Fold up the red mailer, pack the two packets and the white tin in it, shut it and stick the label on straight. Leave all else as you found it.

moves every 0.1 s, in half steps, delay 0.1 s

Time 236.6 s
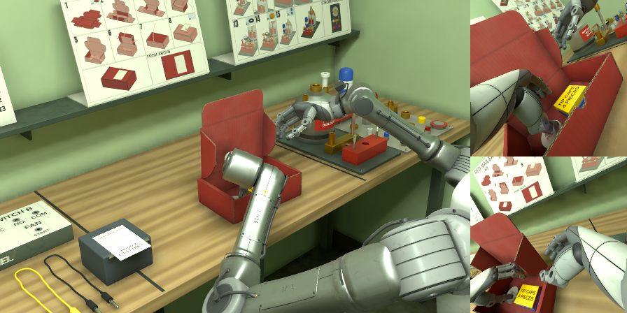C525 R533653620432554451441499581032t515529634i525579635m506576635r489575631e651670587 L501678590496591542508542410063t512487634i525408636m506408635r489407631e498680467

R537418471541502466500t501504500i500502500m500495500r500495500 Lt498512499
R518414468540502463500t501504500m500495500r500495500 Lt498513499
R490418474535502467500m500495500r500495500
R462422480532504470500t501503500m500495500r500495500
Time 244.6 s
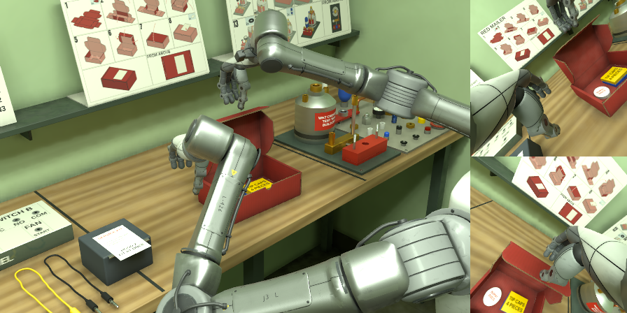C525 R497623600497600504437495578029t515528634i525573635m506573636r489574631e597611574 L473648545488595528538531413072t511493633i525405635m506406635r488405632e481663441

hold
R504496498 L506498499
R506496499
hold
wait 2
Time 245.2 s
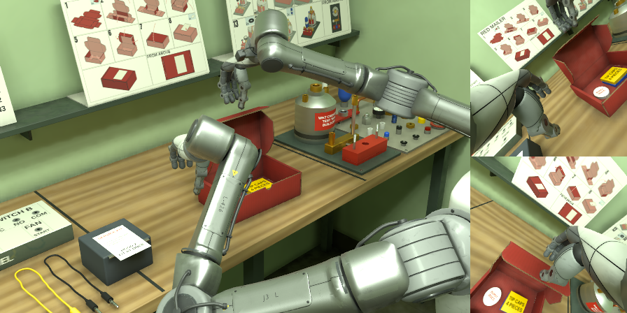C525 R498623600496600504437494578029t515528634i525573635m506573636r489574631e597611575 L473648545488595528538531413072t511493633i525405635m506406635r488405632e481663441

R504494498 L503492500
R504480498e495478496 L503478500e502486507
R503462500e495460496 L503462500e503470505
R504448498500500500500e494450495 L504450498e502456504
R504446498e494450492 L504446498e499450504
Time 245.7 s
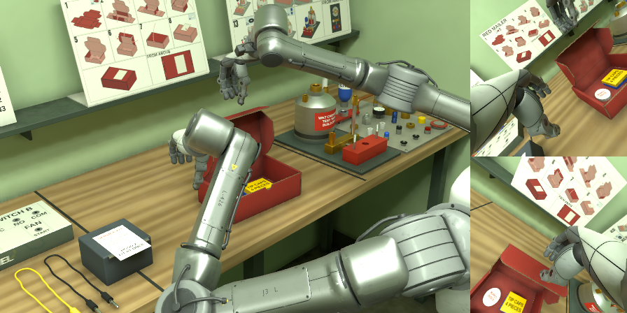C525 R497619601497600504438495578029t515528634i525573635m506573636r489574631e597606575 L473643545488595528538531413072t511493633i525405635m506406635r488405632e481660442

R504450498e494454495 L503448500e499452504
R503454500e495458496 L503454500e499456504
R504462501e495462496 L503462500e502462501
R504474501e497472500 L503474500e504472498
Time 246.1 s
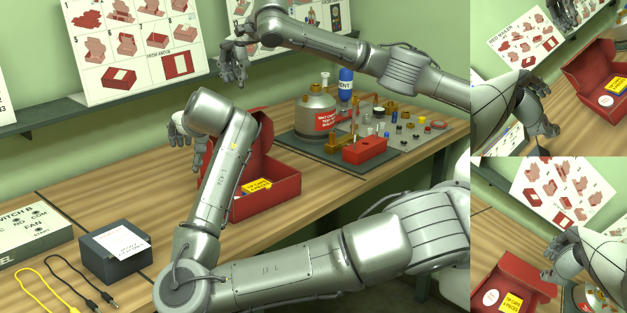C525 R497608600497600504437495578029t515528634i525573635m506573636r489574631e597596574 L473633545488595528538531413072t511493633i525405635m506406635r488405632e481649442

hold
R504500498
hold
hold
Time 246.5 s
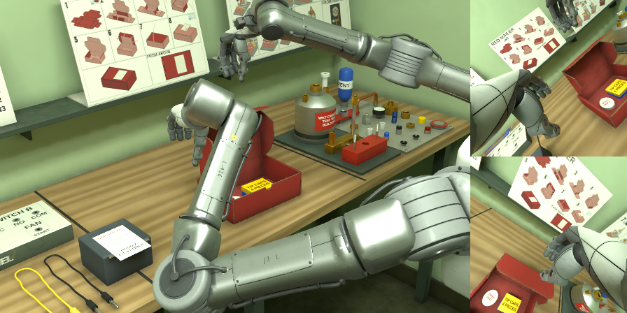C525 R498605600497600504438495578029t515528634i525573635m506573636r489574631e597592575 L473630545488595528538531413072t511493633i525405635m506406635r488405632e481646441

hold
R500522503 L472508474496494505500t501496500i500503500m500503500r500502500
R497552510 L440522454494490508500t501492501i500507500m500507500r500506500
R493566512 L425530444492488509500t502490501i500510500m500510500r500509500
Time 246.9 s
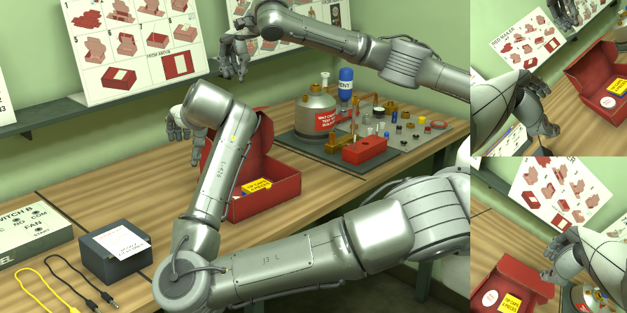C525 R497607601497600504438495578029t515528634i525573635m506573636r489574631e597593575 L471631543486595527539530413070t512493633i525406635m506406635r488406632e481646439

R493564512 L427530444492488509500t502489500i500510500m500510500r500510500
R494564513 L429528445491488511500t502490500i500510500m500510500r500511500
R496562512 L430526446490488510500t502491500i500510500m500510500r500511500
R496558512494500495500 L435524450492488509500t501491500i500511500m500511500r500511500
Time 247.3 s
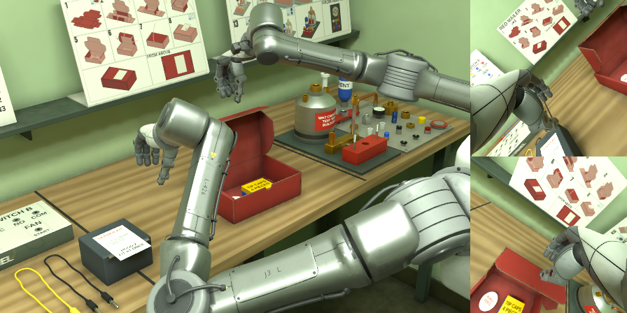C525 R495621604497600504438495578029t515528634i525573635m506573636r489574631e597602576 L453638531478595520544528415044t514479634i525419635m506419635r488418632e481646427

R495550509488500490500 L443522453491490511500t501492500i500505500m500505500r500506500
R503536500483500489500 L459516462487498516500t500497500i500505500m500504500r500504500
R512528489483500489500 L476510470482508519500t500497500
R526520475502500501500 L490504474477518525500t500496499i500504499m500503499
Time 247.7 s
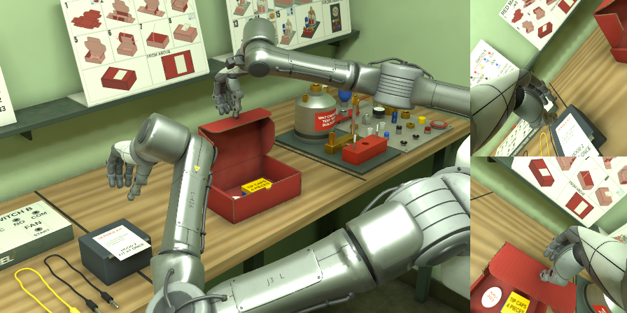C525 R494632605503600496437505578030t515528634i525573635m506573636r489574631e594605572 L440643521469594511547526415026t515470634i525428635m506428635r488428632e481645418

R536514459523502516500e551574542 L500500477474526528500t500499500i500501500m500501500
R546516453533502526500e567594544 L510498478472530531500i500499500
R549522447537500530500 L515496476470532530500t500501500
R544528446537500530500 L519496477470532530500
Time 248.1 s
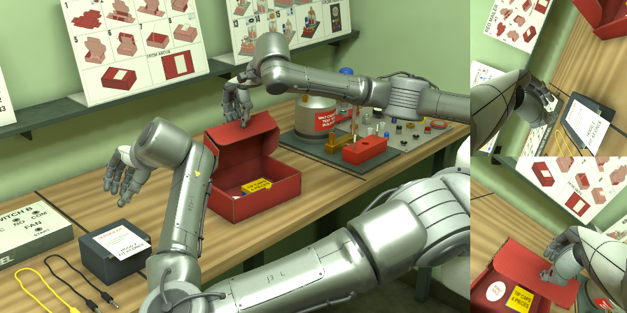C525 R500636598494600507438491578029t515528634i525573635m506573636r489574631e603618579 L438643515451587501526516405022t515469634i525431635m506430635r488429632e480639411

R542534449537500530500 L521494481470532530500
R539540452536500529500 L520496482470532530500
R537546455534500528500 L520498482470532530500
R532550461534498528500e537560496 L520500482472530529500
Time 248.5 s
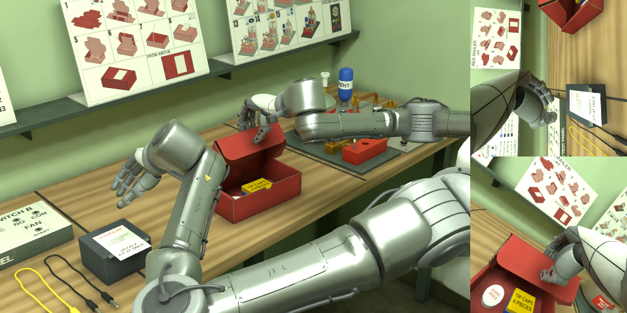C525 R508642588472590535445456571030t515528634i525574635m506574636r489574631e616635583 L441642510432573498501497400023t515469634i525430635m506430635r488429632e479631404

R526550467534498528500e533554494 L520502482472530529500
R523550475534500528500m500499499e527552489 L521504481470532530500
R519548477536500529500i500500501 L519504480470532530500
R515544481531500525500 L518506481470532530500
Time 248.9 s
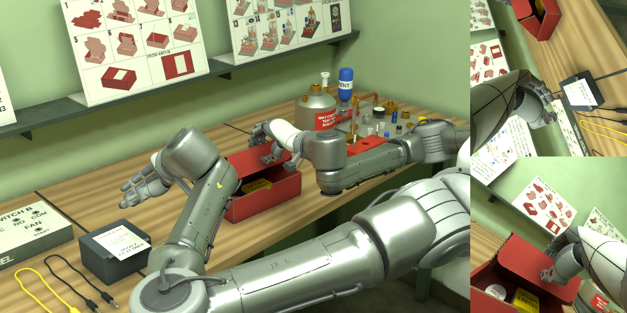C525 R513651582456571556456429555030t515528634i525574635m506574635r489574631e623647582 L445642507416555502481473406023t515469634i525430635m506430635r488429632e480624398

R511540486525500520500t500499500 L518508481470532530500
R512536489522498518500 L518510478470532530500
R509530489517498514500 L518510478472530529500
R506520492506500505500i500499499e501508496 L518510478470530530500
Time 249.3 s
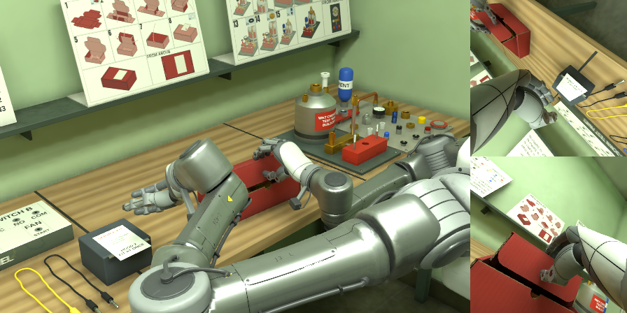C525 R515659579446550568469413539030t515528634i525574636m506574635r489574632e627655579 L448644503407535513468447421023t515469634i525430635m506430635r488429632e481617392

R507512495494500495500 L516512477470532530500
R507506495481500485500i500499499m500499500 L516514477472532531500
R507504495475500480500 L516516477472532531500
R505502497472500477500e497492503 L515516479470532530500
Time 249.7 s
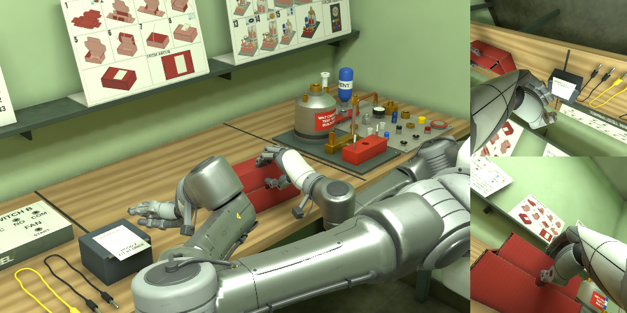C525 R516663577448554566467416542031t515527634i525574635m506574635r489574632e627656578 L451646499406518530467425443023t515469634i525430635m506430635r488429632e484610386

R505502497472500477500i500498500 L515518479470530530500
R505502497472500477500t500501500 L515520476470530530500
R504504495471500479500i500498500e490490502 L515522476470532530500
R503504497471500479500 L513528477470532530500
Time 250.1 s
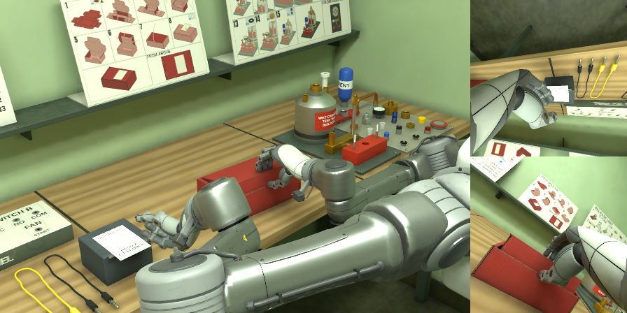C525 R517665576459575552453433558031t515527634i525574635m506574635r489574632e627655578 L454650495413506549476408469023t515469634i525430635m506430635r488429632e486603381

R504504498472500477500m500498500 L512534479470532530500
R503506500472500477500 L508536484474530528500
R502508501474500479500e483484502 L504536488477526525500
R502510501475500480500i500501500e483482502 L498546499485514516500
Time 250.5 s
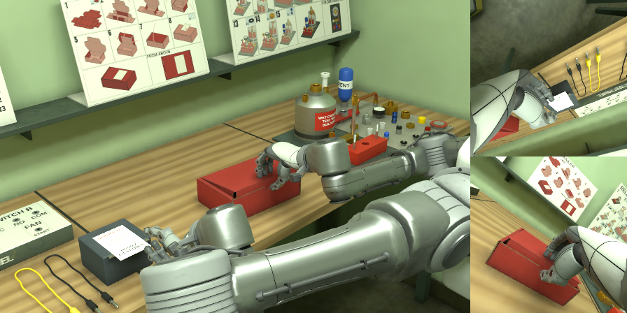C525 R518667575472590534444456570029t515528634i525573635m506574636r489574632e624653579 L456657491427500568494400493023t515469634i525430635m506430635r488429632e489600378

R502510501477500481500 L491554511
R502514501483500486500 L477546525
R502516501489500491500 L471530533500500500500
R503512500 L480514525
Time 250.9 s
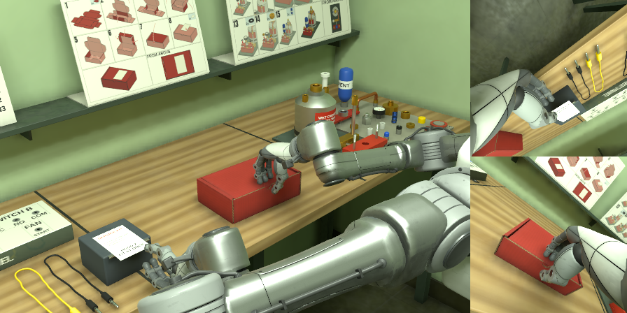C525 R518670575485597519439476576030t515528634i525573635m506574635r489574632e621650579 L454668494431500573501400500023t515469634i525430635m506430635r488429632e487612380

hold
hold
hold
hold
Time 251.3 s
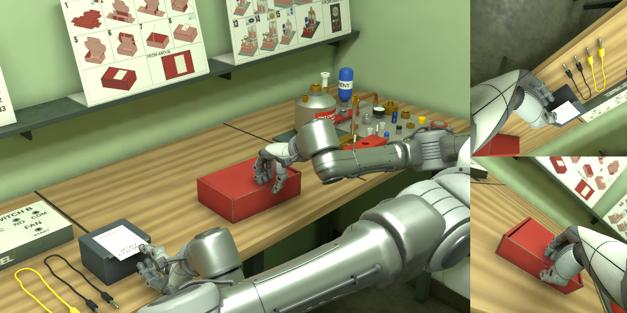C525 R518670575486597518439477576030t515528634i525574635m506574635r489574632e621650579 L451670497431500573500400500023t515469634i525430635m506430635r488429632e486616382

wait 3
Rm501497501 L500496500
hold
L502498501
hold
R503510500m500498501
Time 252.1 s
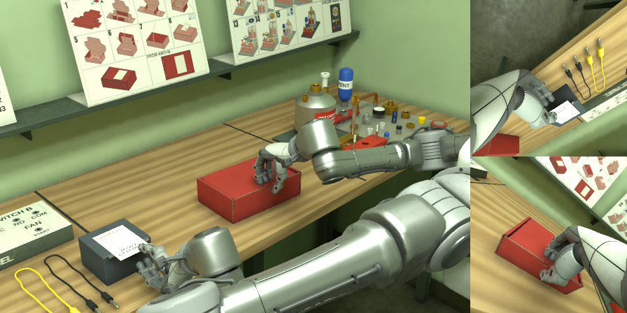C525 R518670575486597518439477576030t515528634i525574635m507574635r489574632e621650579 L451669497431500573500400500023t515469634i525430635m506430635r488429632e486615382

R503494500 L492500509
R503474503t500502500i500499501r500498500 L483500517500502500500
R505462517497488497500i500499500r500497500 L480500522
R509462528497476495500t501509498i499495499m499497499 L481498520
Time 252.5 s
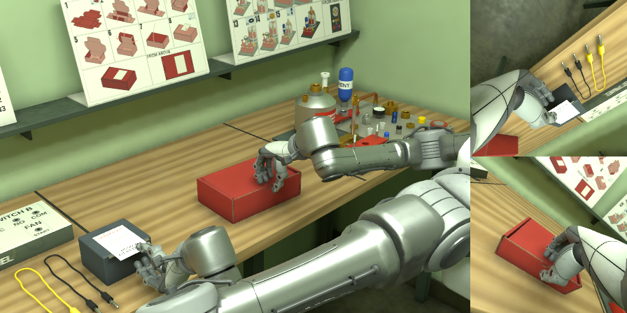C525 R518668575487598517439479576028t515528634i525574636m507572636r489574631e620649579 L449670499432500573500400500023t515469634i525430635m506430635r488429632e485617383

R514470540495466493500t500501500i500498500m499499500 L484498520500502500500
R515476548496458492500t500499500i500499500e550458540 L484500520i500501500m500502500r500503500
R514480553496456492500e548454539 L490500512t501496500i500504500m500505500r500506500
R513480554496456492500 L497500503i500504500m500505500r500506500
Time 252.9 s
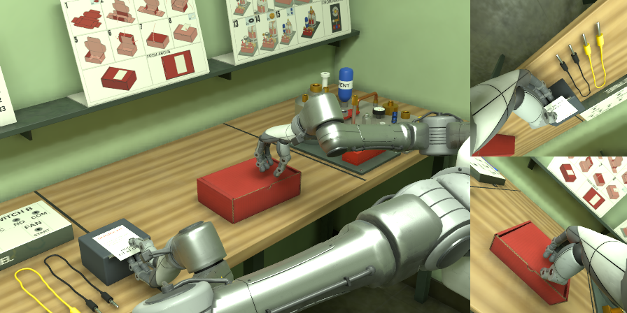C525 R520662583489599511421485559023t515532634i525571636m506571636r489571631e628642586 L444670504433500574500400500022t515469634i525430635m506431635r488430632e484619387

R516482554495456493500m500500499 Li500505500m500505500r500506499
R516480554495456493500 Lt500497501i500505500m500505500r500506499
R516480554495456491500 Li500505500m500505500r500506500
R514482553495456491500 Lt501496500i500505500m500506500
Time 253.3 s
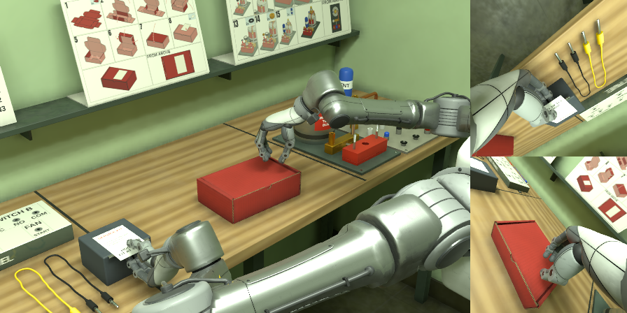C525 R523659594493600505405492531024t515530634i525571635m506571635r489571631e636632593 L443671504433500574500400500012t516465634i525436635m506438636r488438631e484619387

R513480554495456493500 Lt501494500i500505500m500506500r500504500
R512480551495458493500 Lt501494500i500505500m500502500r500503500
R510486532498474496500 Lt501495500i500505500m500500499
Li500501500m500502499r500502500
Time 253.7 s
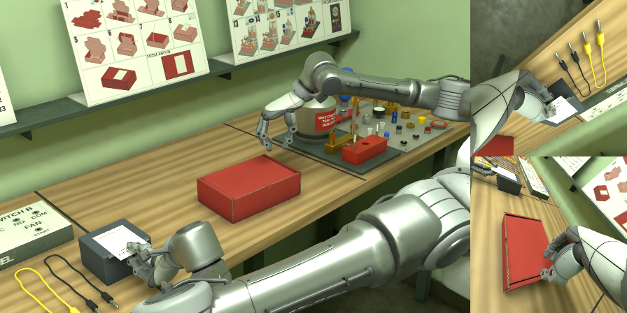C525 R525655605499600500400499498024t515530634i525571635m506571635r489571631e636622595 L444671504433500574500400500000t517459635i525442636m506443636r488444631e484620387

R504498501500498500500 Lt501493497i499504498m500505498r500504500
Lm500504499
Lt501493498i499505498m500505499
Lt500493498
